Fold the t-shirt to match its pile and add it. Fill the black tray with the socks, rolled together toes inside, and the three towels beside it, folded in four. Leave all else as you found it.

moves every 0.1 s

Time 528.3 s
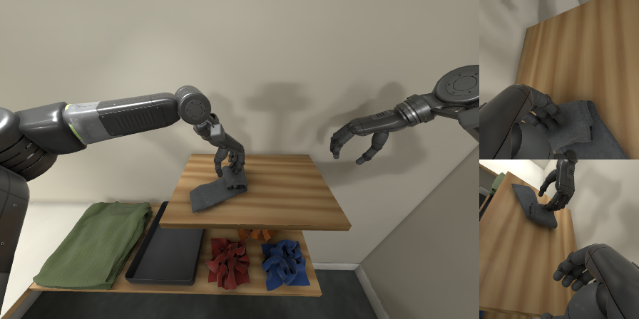C535 R574563340488599505407487535044t515517625i521577625m504576626r488577622l472579609e626555269 L490579344486599492414483451035t515478624i521428626m504428625r487428622l473426609e407531302 E500535

L508493505499503503500
L510494507499503502500e518495506
L512496508500503501500
L515497509500503501500
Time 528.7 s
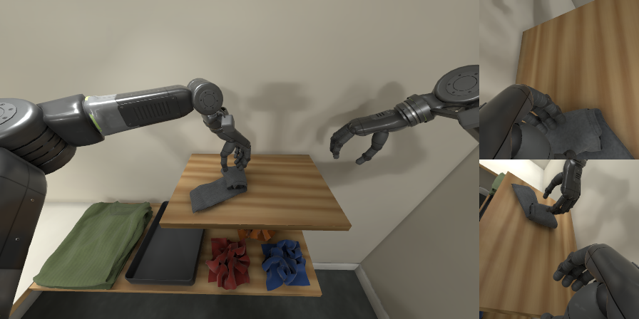C535 R574563340488599505407487535044t515517625i521577625m504576626r488577622l472579609e626555269 L494576347481598490413478456035t515478624i521428626m504428625r487428622l473426609e414529304 E500535

L515498508500503501500
L510498505
hold
L499499499500500500500
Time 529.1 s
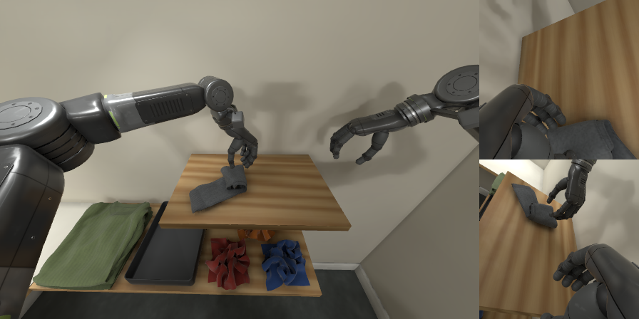C535 R574563340488599505407487535044t515517625i521577625m504576626r488577622l472579609e626555269 L499576350479597490412477458035t515478624i521428626m504428625r487428622l473426609e420530306 E500535

hold
hold
L501503498500505500500
L504507497500510500500
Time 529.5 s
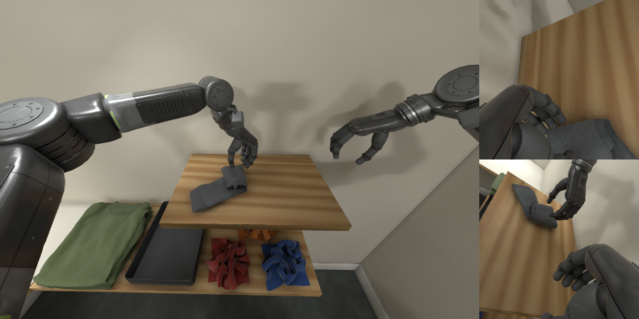C535 R574563340488599505407487535044t515517625i521577625m504576626r488577622l472579609e626555269 L499576350479597491411477460035t515478624i521428626m504428625r487428622l473426609e420530307 E500535

L505509497500513500500
L503508497500513500500
L502509497500513501500
L501509497500512501500
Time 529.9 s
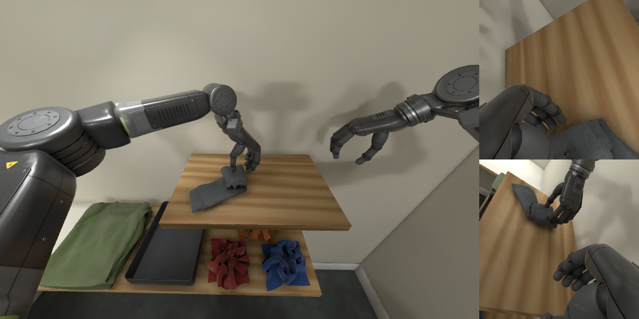C535 R574563340488599505407487535044t515517625i521577625m504576626r488577622l472579609e626555269 L501580349477597494406476476035t515478624i521428626m504428625r487428622l473426609e422534308 E500535

L501509498500508500500
L499509498500504500500e502504502
L499509498500502500500e501502501
L498510498
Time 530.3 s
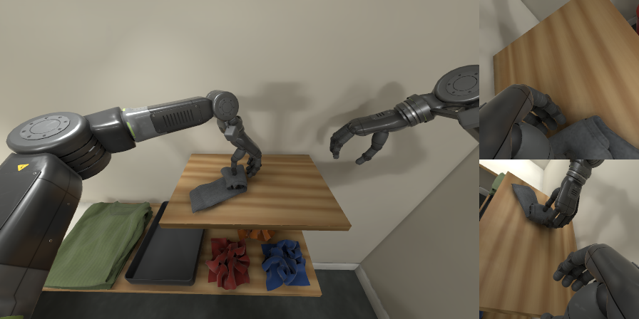C535 R574563340488599505407487535044t515517625i521577625m504576626r488577622l472579609e626555269 L501585349476597496404476484035t515478624i521428626m504428625r487428622l473426609e423536309 E500535

L499510499
L498509499
L499506499
hold
